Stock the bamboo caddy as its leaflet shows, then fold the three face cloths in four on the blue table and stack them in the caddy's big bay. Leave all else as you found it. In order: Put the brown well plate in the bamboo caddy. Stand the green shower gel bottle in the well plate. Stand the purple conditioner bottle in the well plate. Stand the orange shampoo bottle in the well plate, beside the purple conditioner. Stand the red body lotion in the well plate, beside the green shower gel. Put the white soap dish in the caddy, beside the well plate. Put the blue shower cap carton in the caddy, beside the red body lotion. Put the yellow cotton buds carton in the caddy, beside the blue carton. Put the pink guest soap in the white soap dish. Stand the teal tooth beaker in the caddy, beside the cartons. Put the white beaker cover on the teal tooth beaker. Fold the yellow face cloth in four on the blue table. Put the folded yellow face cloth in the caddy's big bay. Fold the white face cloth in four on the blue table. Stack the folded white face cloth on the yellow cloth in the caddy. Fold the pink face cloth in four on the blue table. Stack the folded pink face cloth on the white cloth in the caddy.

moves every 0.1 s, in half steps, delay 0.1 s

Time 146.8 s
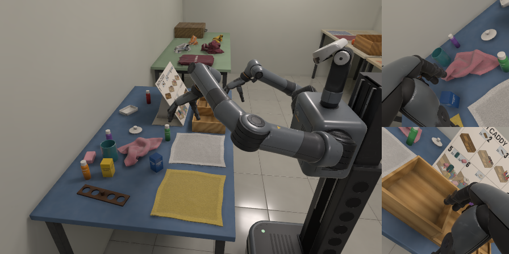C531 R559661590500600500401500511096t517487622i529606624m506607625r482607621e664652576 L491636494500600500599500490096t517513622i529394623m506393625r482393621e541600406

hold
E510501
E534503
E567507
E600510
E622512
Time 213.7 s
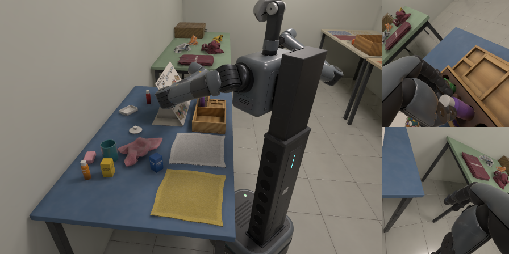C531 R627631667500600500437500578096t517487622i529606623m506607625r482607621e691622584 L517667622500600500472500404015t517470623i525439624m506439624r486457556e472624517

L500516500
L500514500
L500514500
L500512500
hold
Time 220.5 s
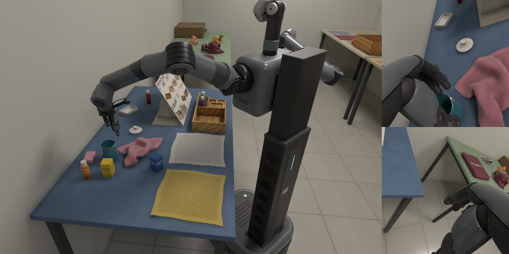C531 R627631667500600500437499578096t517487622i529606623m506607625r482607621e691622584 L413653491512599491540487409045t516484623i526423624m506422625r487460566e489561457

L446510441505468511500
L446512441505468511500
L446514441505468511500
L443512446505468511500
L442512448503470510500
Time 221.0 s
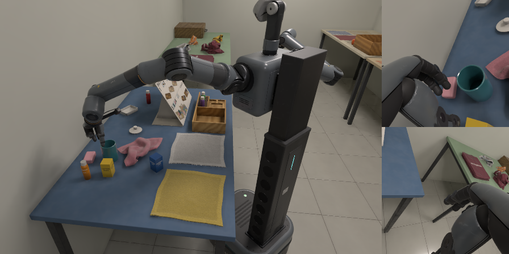C531 R627631667500600500437499578096t517487622i529606623m506607625r482607621e691622583 L398656476505600498566496425045t516484623i526423624m506422625r487460566e487565456

L445514453501472506500
L449516461499476504500
L458516469500480503500
L466514478499484502500
L481508489499492502500
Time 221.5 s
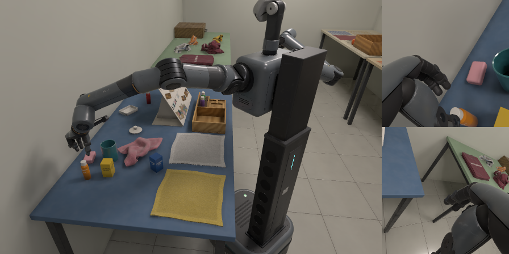C531 R627631667500600500437500578096t517487622i529606623m506607625r482607621e691622583 L383660464501600500582499443045t516484623i526423624m506422625r487460566e480575458

hold
hold
hold
hold
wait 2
L501500498
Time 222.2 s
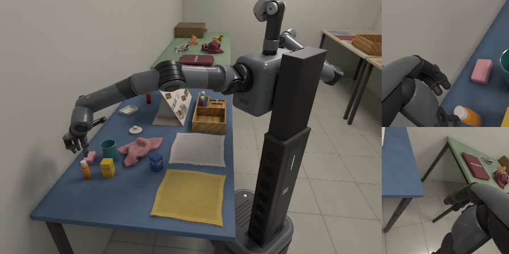C531 R627631667500600500437500578096t517487622i529606623m506607625r482607621e691622583 L382660464500600500582500443045t516484623i526423624m506422625r487460566e480576458

hold
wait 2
Le498502499
Le500502497
L501500498e500502497
Le500502497
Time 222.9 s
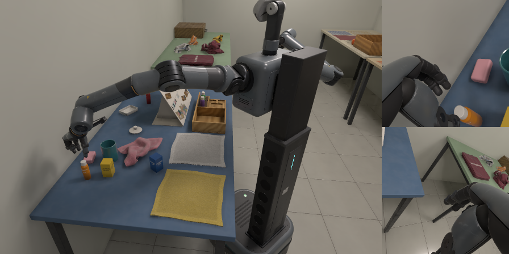C531 R627631667500600500437500578096t517487622i529606623m506607625r482607621e691622583 L382660464500600500582500443045t516484623i526423624m506422625r487460566e480576458

Le507510490
L500500500500498500500
L501500496
Le509512484
hold
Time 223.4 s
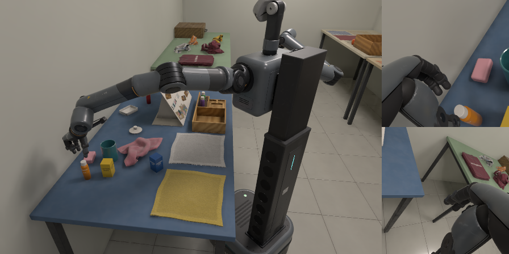C531 R627631667500600500437500578096t517487622i529606623m506607625r482607621e691622583 L382661464500600500583500444045t516484623i526423624m506422625r487460566e481577457

Le510516480
Le513520475
L501500498e516524472
Le516530472
Le513538472
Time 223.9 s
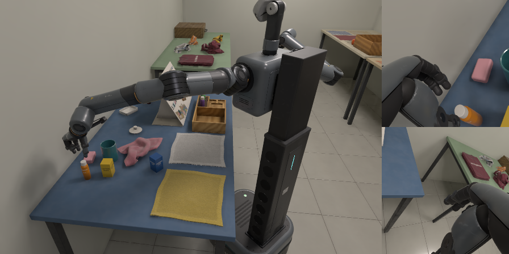C531 R627631667500600500437500578096t517487622i529606623m506607625r482607621e691622583 L383661464500600500583500444045t516484623i526423624m506422625r487460566e485584449

Le513542475
L500500500e514544478
Le514550481
Re499500502 Le512556487
Le509554491
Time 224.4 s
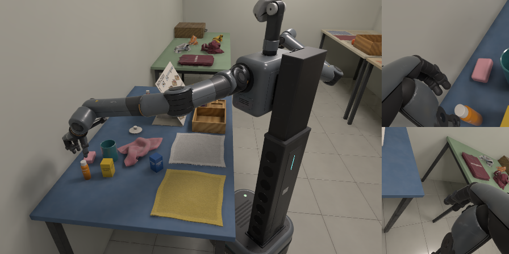C531 R627631667500600500437500578096t517487622i529606623m506607625r482607621e691622584 L383660464500600500583500444045t516484623i526423624m506422625r487460566e488597444

hold
hold
hold
hold
hold
L501510498t501498500m500501500
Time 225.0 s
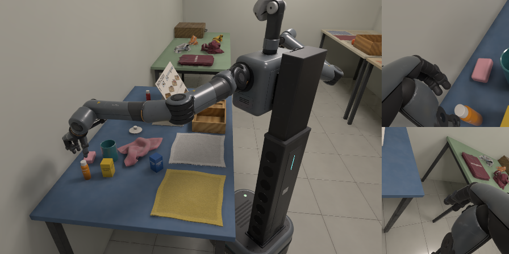C531 R627631667500600500437500578096t517487622i529606623m506607625r482607621e691622583 L382660464500600500583500444045t516484623i526423624m506422625r487460566e489600443

L504522495t501494499i500502500m500503499r500500499
L504530495t500499500m500502500r500500501
L502532497t500497500r500500499
L501530498t500502500r500500501
L500530500
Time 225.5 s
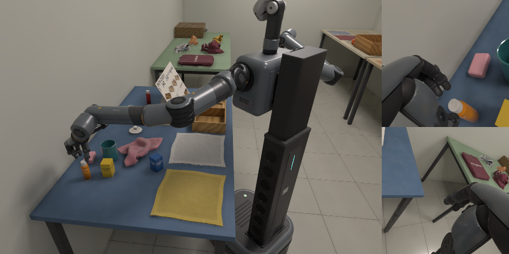C531 R627631667500600500437500578096t517487622i529606623m506607625r482607621e691622583 L383668463500600500583500444040t517480623i526424624m506424625r487460566e489604444

L500526500t500502500
L502522501
L502518501
L500516500
hold
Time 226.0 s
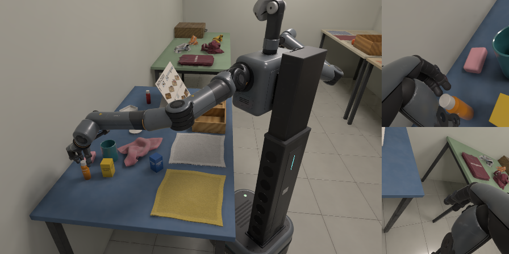C531 R627631667500600500437500578096t517487622i529606623m506607625r482607621e691622583 L383673463500600500583500444041t517482623i526424624m506424625r487460567e489607445

hold
hold
Lt500498500i500502500m500503500
Lt500496500i500504500m500505500
Lt500496500i500504500m500505500
Lt500496500i500504500m500505500
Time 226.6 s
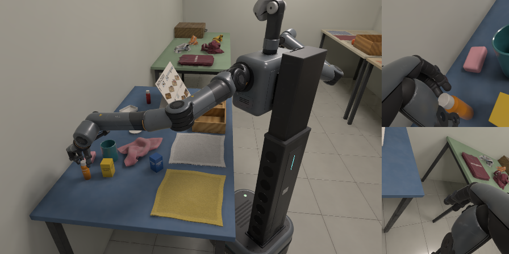C531 R627631667500600500437500578096t517487622i529606623m506607625r482607621e691622583 L383674463500600500583500444036t517480623i526427624m506428625r487460567e489607445

Lt500497500i500504500m500505500
Lt500497500i500504500m500505500
Lt500497500i500504500m500505500
Lt500497500i500504500m500505500
Lt500497500i500504500m500505500
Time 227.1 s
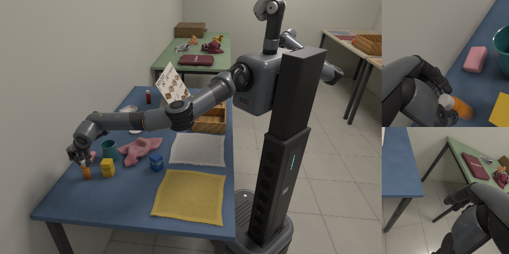C531 R627631667500600500437500578096t517487622i529606623m506607625r482607621e691622583 L383674463500600500583500444025t517475623i525433624m506435625r487460567e489607445

Lt500496500i500504500m500505500
Lt500496500i500504500m500505500
Lt500501500i500504500m500501499
Li500504500m500500499
Li500505500
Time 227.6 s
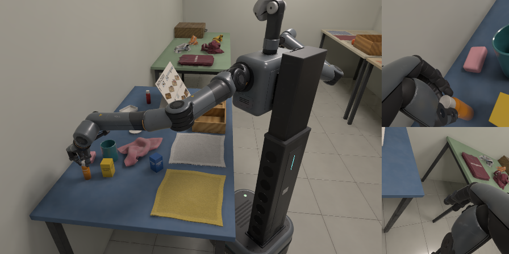C531 R627631667500600500437500578096t517487622i529606623m506607625r482607621e691622583 L383674463500600500583500444018t517474624i525439625m506440625r487460567e489607445

Lt500492499i500501500m500504499r500500499
Lt501485497i500503499m500507498r500500497
Lt501489498i500501499m500505499
Lt501490498i500504498m500506498r500500497
Lt501489497i500505498m500507497r500500497
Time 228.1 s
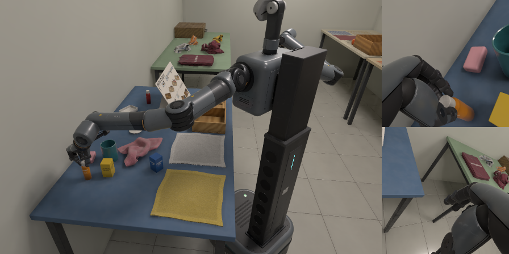C531 R627631667500600500437500578096t517487622i529606623m506607625r482607621e691622583 L383674463500600500583500444016t517472623i525439625m506440625r487460564e489607445

Lt501488497i500506498r500500497
Lt501487496r500500497
Lm500508497r500500497
hold
Lr500499497
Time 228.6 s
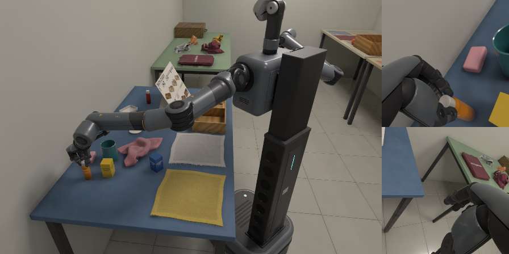C531 R627631667500600500437500578096t517487622i529606623m506607625r482607621e691622583 L383674463500600500583500444015t517471623i525440624m506440625r487460559e489607445

Lm500508496
L500498500t501486497
L503484500500502500500i500506498r500499499
L503468500
L503450500500504500500t501485496i499507498m500509496r500499499
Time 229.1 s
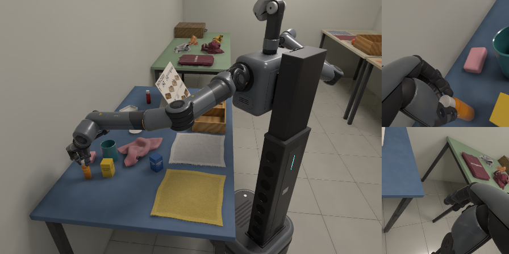C531 R627631667500600500437500578096t517487622i529606623m506607625r482607621e691622583 L383672463500600500582500443015t517471624i525440624m506441625r487458557e489607445

L503438502500506500500
L505430514500514500500
L505426531500522500500t502484495
L506432549500524500500t502483495m500510496
L506442566501524498500i499508497
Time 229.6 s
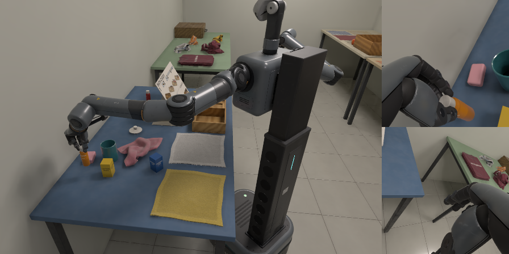C531 R627631667500600501437500578096t517487622i529606623m506607625r482607621e691622583 L384654467500600500575500433015t517471623i525440625m506441625r486458556e490601443

L507458575501528498500m500510495e480478517
L512472575500530497500
L518484570501532496500
L523492564501534496500
L531496560502534494500
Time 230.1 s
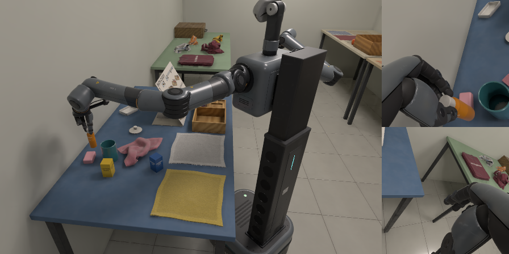C531 R627631667500600500437500578096t517487622i529606623m506607625r482607621e691623584 L388646487502600500553499416014t517471623i525440624m506441624r486458556e485597447

L540496557500532493500
L550496557500532493500
L557496554500534493500e501498496
L563496553500534493500e502496497
L567496551500534493500e505500494
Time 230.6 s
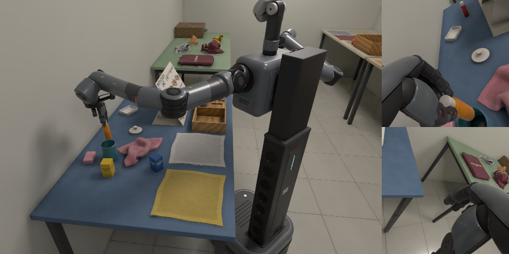C531 R627631667500600500437500578096t517487622i529606623m506607625r482607621e691622584 L401645502508600498524496403014t517471623i525440624m506441624r486458556e483597449

L571498552500534493500e505502494
L574498551500532493500e506502492
L575498550500532493500e505502494
L575496550502532494500e504502495
L577498551500532493500
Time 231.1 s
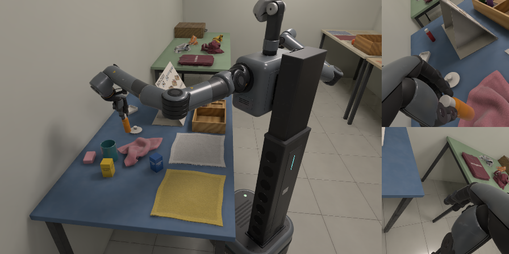C531 R627631667500600500437500578096t517487622i529606623m506607625r482607621e691622584 L423644517512599494490496401014t517471623i525440624m506441624r486458556e485597448

L577498551500532493500
L574498551500534493500
L574500551500534493500e488492513
L570498556502532494500e484484518
L569498558502530494500
